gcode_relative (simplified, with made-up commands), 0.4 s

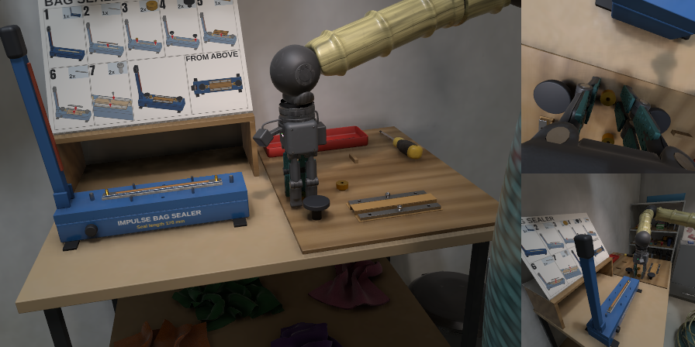R 628 -216 30, 0 -1 -100, 80 -60 0, 36. Base. Camera 80 422 435, 66 -64 -40, -72 -69 -7

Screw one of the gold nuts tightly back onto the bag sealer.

G91 G1 X0.3 Y0.5 Z-0.1 A-0.2 B-0.2 C0.0 S0.0
